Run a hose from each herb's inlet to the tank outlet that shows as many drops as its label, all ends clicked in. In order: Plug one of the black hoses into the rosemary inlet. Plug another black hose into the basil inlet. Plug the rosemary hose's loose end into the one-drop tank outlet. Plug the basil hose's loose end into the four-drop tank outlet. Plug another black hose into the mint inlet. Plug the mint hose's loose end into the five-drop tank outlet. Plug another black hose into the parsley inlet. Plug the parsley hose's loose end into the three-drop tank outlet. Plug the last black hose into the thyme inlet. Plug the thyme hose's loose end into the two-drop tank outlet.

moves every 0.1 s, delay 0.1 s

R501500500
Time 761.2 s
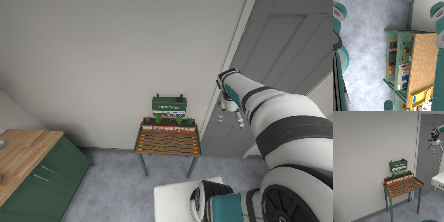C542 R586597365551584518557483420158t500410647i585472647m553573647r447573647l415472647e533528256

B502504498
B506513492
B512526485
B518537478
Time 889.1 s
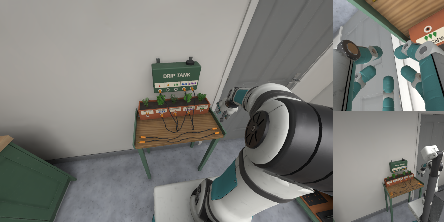C542 R591626393520586547498452588039t500472647i527491647m516523647r484522647l473491647e540527281

R502536503492513510500
R501533504491512509500
R500532504490512509500
R499532503490512509500
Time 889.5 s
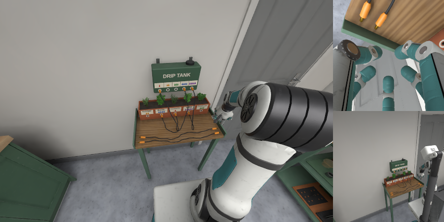C542 R591644394514595529525468592039t500472647i527491647m516523647r484522647l473491647e547530295

R499531503489512509500
R499531504489512508500
R499531504489512507500
R499525503491510506500
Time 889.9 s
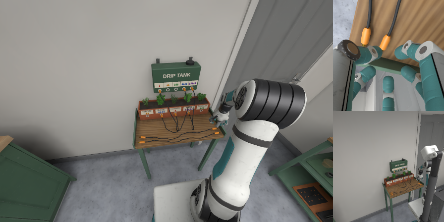C542 R591656396507599512542486590039t500472647i527491647m516523647r484522647l473491647e553537311

R499518502493507505500
R499509500496504503500
hold
hold
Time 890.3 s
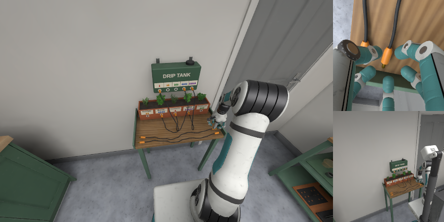C542 R590662396502600505549494587039t500472647i527491647m516523647r484522647l473491647e556540316

hold
hold
R500500500
R499500500
hold
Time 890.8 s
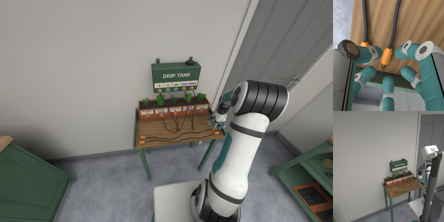C542 R590662396502600505549494587039t500472647i527491647m516523647r484522647l473491647e556540316

hold
R496510502
R493521505
R494521504
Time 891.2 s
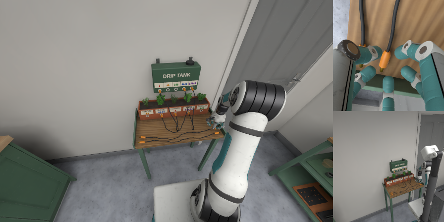C542 R588668398502600505549494587039t500472647i527491647m516523647r484522647l473491647e556542319

R498515501
R500511499
R500508498t500502500i498501500m499498500r501499500l502501500
R500504499t500506500i495502500m497495500r503496500l505502500
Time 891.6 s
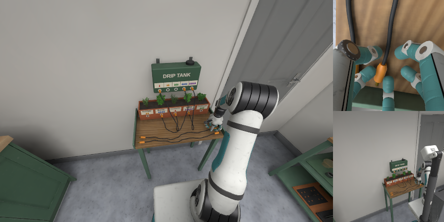C542 R588672398502600505549494587039t500472647i526492647m516522647r484522647l474491647e557545322

R500502499
R500502499t500506500i495501500m497495500r503496500l501500500
R500503499t500505500i495501500m496495500r503495500
R500504499t500505500i495501500m496495500r503495500
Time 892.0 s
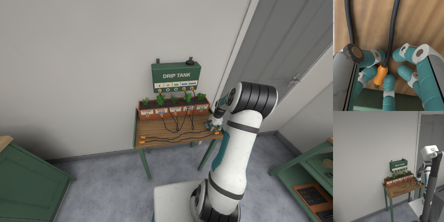C542 R588673398502600505549494587027t500480647i521493647m513517647r487520647l476492647e557545323

R500504499t500505500i495502500m496495500r503494500l499500500
Rt500505500i495502500m496495499r503493499
Rt500505500i495502500m496495499r503493499
R501505500t500505500i494502500m496495500r504492499
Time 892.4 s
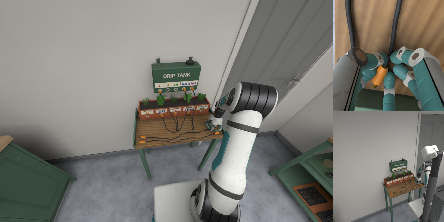C542 R588673398502600505549495587017t500484647i517495648m508511647r490516648l475491647e557545323

R501505500501500499500t500506500i493502499m497496500r504492499
Rt500507499i493502499m497495500r504492498
Rt500507499i497501499m496494502r504491498
Rt500502498i497500498m496494501r505489499
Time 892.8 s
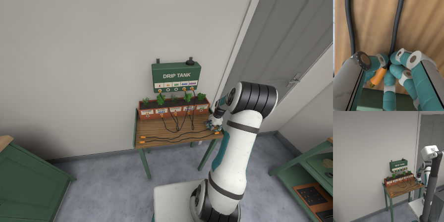C542 R588673398503600506549494587009t500487648i516496649m505507649r493514650l474491647e557545323

Rm495493499r506488499
Rt500502498r506488498
R499506498r505490497
R499504497i494501497m495499498r503492496l503503498
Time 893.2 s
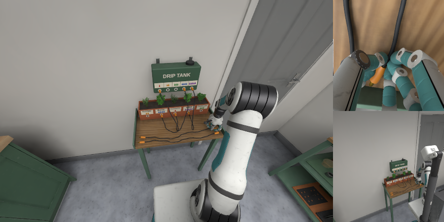C542 R588672399504600506549492587005t500484649i516496648m506501650r497508651l474490647e557545323

R499500498t500509496i490502495m491495496r506489494l508504497
R499495498t500511494i487503493m489492493r508486491l511505495
R500491498r507486492
R500488498t500509495i490502495m491495495r505489494l506504497
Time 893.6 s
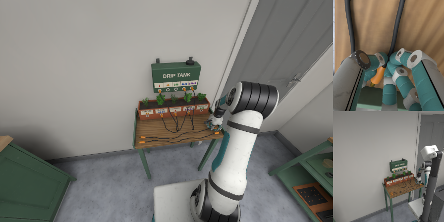C542 R588671398503600506549493587004t500484648i515495647m506501649r498507650l478491646e556544321

R500487499t500507497i493502497m492497497r503491496l502503499
R500492500
hold
R500499499
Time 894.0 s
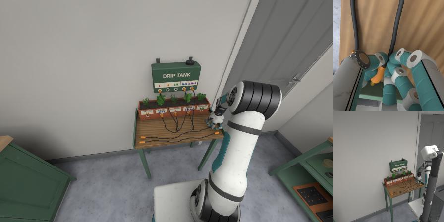C542 R588668398503600506549493587004t500484649i516495648m506501649r497507651l477490646e556543320

Rt500508496
Ri492503496
hold
R498498501
R491495506
R484492510500498500500
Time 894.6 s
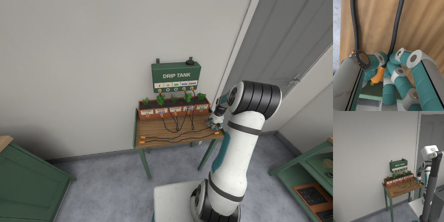C542 R587667399503600506549493587004t500484649i516495648m506501649r497507651l477490646e555543320

R486492510501492500500
R491494509502486500500
R494497507502483501500
R496498505502482501500
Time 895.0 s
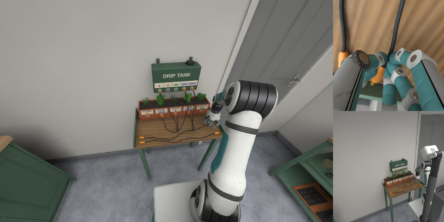C542 R582665403502600508535492593004t500484649i516495648m506501649r497507651l477490646e553542320

R497498505503482500500
R497497506503482500500
R497498505502482500500
R498498505502482500500
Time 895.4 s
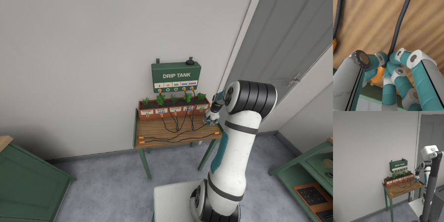C542 R580664406499599511508489599004t500484649i516495648m506501649r497507651l477490646e553543321

R498498506502482500500
R498498506502482500500
R497499506502482500500
R498499506502482500500
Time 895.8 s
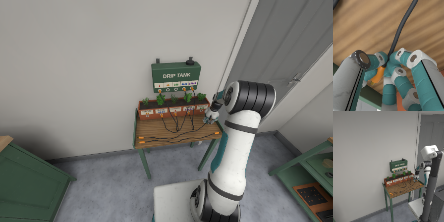C542 R579664409496599513480486597004t500484649i516495648m506501649r497507651l477490646e554544322

R498499506503482500500
R499498506503482500500
R498498507502482500500
R498499507502482500500
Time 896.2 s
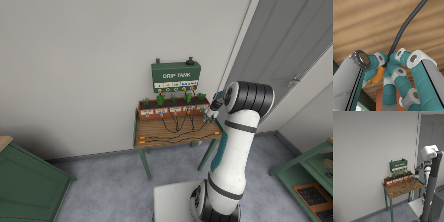C542 R578663412492598515454483587004t500484649i516495648m506501649r497507651l477490646e555545323

R498499506502482501500
R499499506502482500500
R499498507503482500500
R499499507502482500500
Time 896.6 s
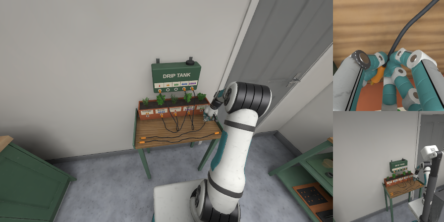C542 R577663416487598515432480570004t500484649i516495648m506501649r497507651l477490646e556547326

R500499507502482500500
R499499506502482500500i492502496
R499499506502484500500
R499499505502486500500
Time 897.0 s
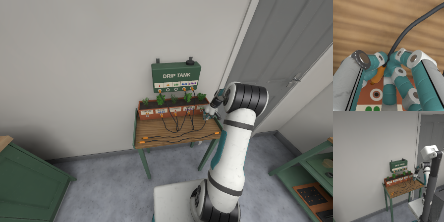C542 R577663419483598514415478548004t500484649i516495648m506501649r497507651l477490646e557550328

R500499504502489500500
R500499502501493500500
hold
R500499499500499500500
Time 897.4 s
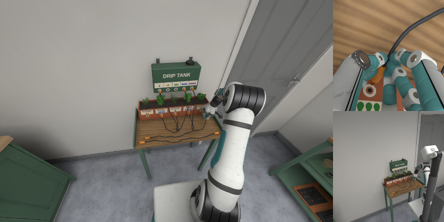C542 R576663421481597513409478535004t500484649i516495648m506501649r497507651l477490646e558551330

R500499500
hold
hold
hold
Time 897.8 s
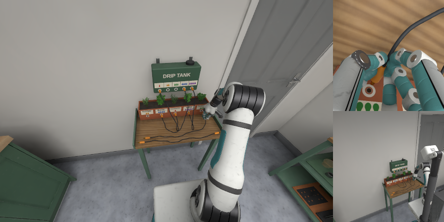C542 R576663421481597513409478535004t500484649i516495648m506501649r497507651l477490646e558551330

R498498506499499500500
R497497513498498500500
R497498513498498499500
R498499509
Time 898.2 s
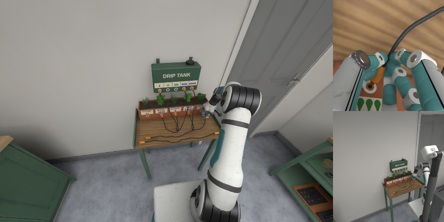C542 R575663426482598510408479533004t500484649i516495648m506501649r497507651l477490646e558554333

R499499506
R500499504501500501500
R500498503504501501500
R500498502507501501500
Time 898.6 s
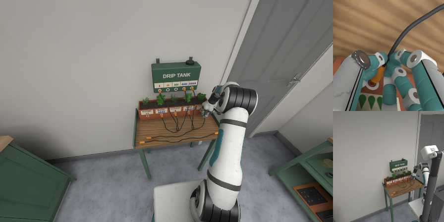C542 R575663428481597512408478533004t500484649i516495648m506501649r497507651l478490646e558555334

hold
R500498501502500500500t500509496i491503496m492496496r505490495l504504498
Rt500509495i490503495m491495495r505489494l505504497
Rt500510495i489503494m490494495r506488493l506505497
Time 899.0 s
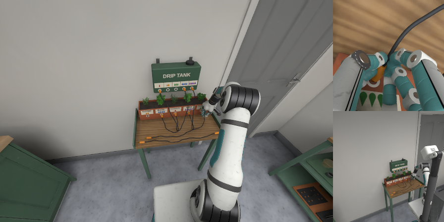C542 R575663428480597516409476533004t500484649i516495648m506501649r498507651l478490646e558554333

hold
Rt500511495i488504494m489493494r506487493l507505497
Ri487504493m489492493r507487492
hold
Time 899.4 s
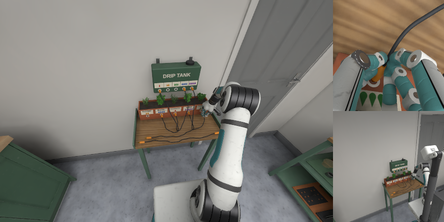C542 R575663428480597516409476533004t500484649i515495648m506501649r498507650l478490646e558554333

R500499501503501500500t500513493i485504492m488491492r508485491l509506495
R499499502510502501500m487490491r509484490l510506495
R499498503516502503500t500513493i484505491
R499498504518503503500m487489491
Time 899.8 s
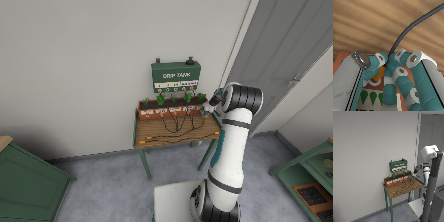C542 R575663429479594528410470531003t500484648i515495648m506501649r498507650l480489645e558551330

R499498507518503502500
R498497510517503502500
R499496512514503501500
R499497512508501500500
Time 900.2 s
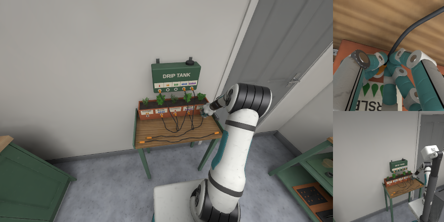C542 R574663432478584549412461528003t500484648i515495648m506500649r499506650l483488645e558548326

R498496514504500500500
R498497514t500512494i487505493m488494494r505488493l502507498
R498497514t500511495i488505494m488496495r503490495l500506499
Rm488496495r503490495
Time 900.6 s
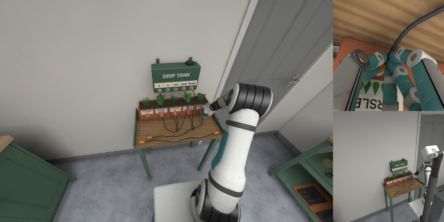C542 R574662433478584550412460528005t500482649i517493648m509498649r501505649l483489644e558548327

hold
Rt500513494i486506493m487496495r504489494l502506499
hold
Ri485506492m486495494l504503498
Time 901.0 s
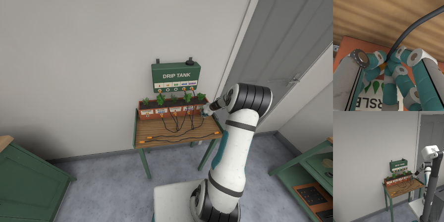C542 R574662433478584550413460528005t500481649i518493649m508497648r500504649l482493644e558548327

Rt500515493i483507492m486494494r505488493l505503498
R499498509t500516492i482508491m485493493r506487492l506504497
R500499502r506487492
R500500498t500513494i486506493m488497495r503491495l502502499
R500500497
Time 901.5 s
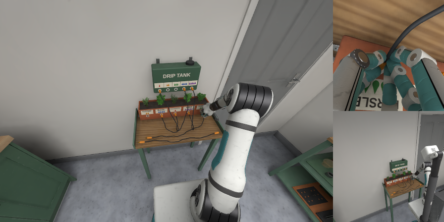C542 R574662432479583551412460528004t500481649i517492649m508497648r499503649l482494644e558547325

R500500498t500511495i489506494m494497498r502494497l501500500
R500499498t500503496i497503496m501507501r495504499l497499501
Rt500494497i506500497m509519500r487516500l493498502
Rt500491498i509499498m510522499r485519499l491497503
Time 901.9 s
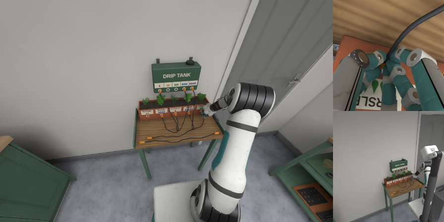C542 R574662431478583552412460527006t500481649i518493648m507499648r497505650l481494644e558547324

Rt500490498i509498499m514525499r488516497l493498502
Rt500494499i506498500m506516499r493510498
Rm501508499
Rt500500501m499502500
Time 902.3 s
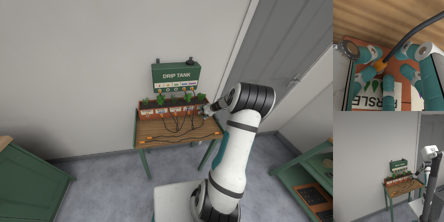C542 R574662431478583552412460527040t500471646i527491646m518522647r485522647l474491647e558546324

R501498498m499500500
R502495495
R503490491t500501500
R504484487
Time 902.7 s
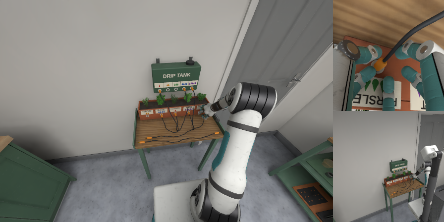C542 R575660429478583552412460527040t500472647i527491646m517523646r484523646l473491647e558545322

R505484480501498499500
R504487471502495497500
R502489462503492495500
R500488455504489494500
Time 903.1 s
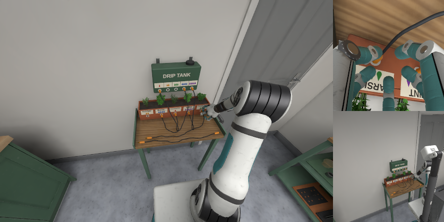C542 R577654416478582553409463519040t500472647i527491646m517523646r484523646l473491647e556538312

R497488451504488493500
R493488450504488492500
R488489451504489492500
R482489452504489492500
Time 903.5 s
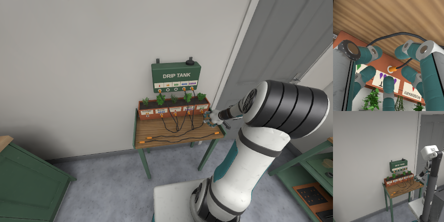C542 R574649395478581555403474500040t500472647i527491646m517523646r484523646l473491647e549530295

R477490455502489492500
R471491459500489493500
R465492465496489495500
R460493470492489496500
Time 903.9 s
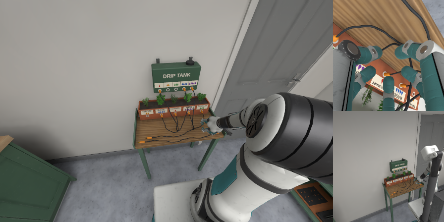C542 R561645377478583552402484484040t500472647i527491646m517523646r484523646l473491647e539527277

R456494475490488496500
R454495480490488496500
R452496484490488496500
R451497487491489496500
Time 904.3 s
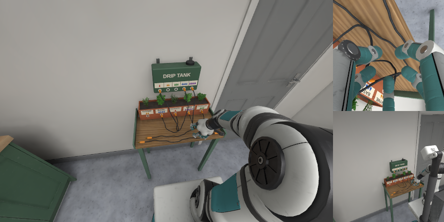C542 R540643367477591535406488469040t500472647i527491646m517523646r484523646l473491647e535527265

R450498491493489496500
R449499493495488496500
R449500495497488497500
R449500496499488497500
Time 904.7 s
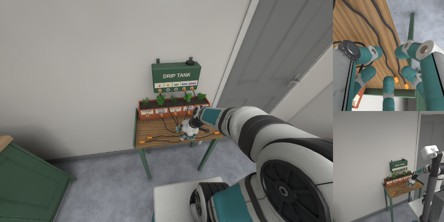C542 R518643363478595524412491454040t500472647i527491646m517523646r484523646l473491647e537527264

R448502497501488498500
R448504498501488498500
R449506501499488497500
R449508504497489496500
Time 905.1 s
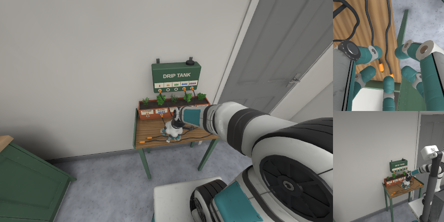C542 R495645362480596520421496438040t500472647i527491646m517523646r484523646l473491647e537526272

R450511508494489495500
R451514512492488494500
R457519518491488493500
R465524524491489492500
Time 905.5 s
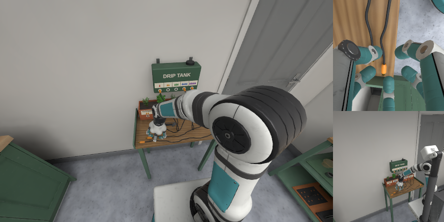C542 R474652367488599506433496426040t500472647i527491646m517523646r484523646l473491647e525530293

R475525526492490493500
R486521522494492495500
R494514514497495497500
R499505506499498499500
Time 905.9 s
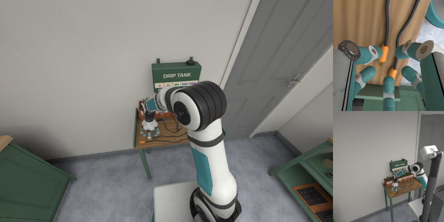C542 R467662376497600495442494419040t500472647i527491646m517523646r484523646l473491647e513538310

hold
hold
hold
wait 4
R504508496494498495500
